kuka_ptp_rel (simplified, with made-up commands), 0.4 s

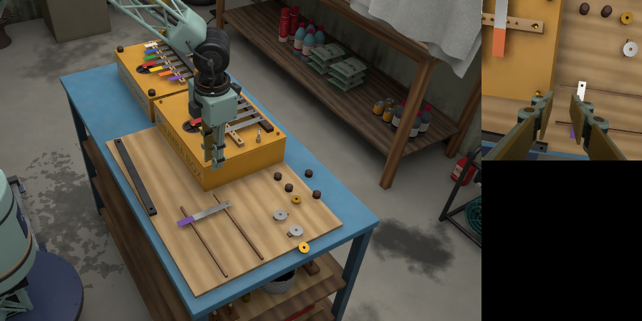R joints 29 27 103 1 49 -30, 666 -351 174, 1 1 -100, 0 -100 -1, 31. Torso joints 17. Base. Camera 206 -1215 1072, 39 62 -68, 86 -51 3

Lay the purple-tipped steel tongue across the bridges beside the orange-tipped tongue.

PTP_REL {A1 4.81, A2 1.79, A3 5.77, A4 -0.06, A5 -7.57, A6 -4.76}
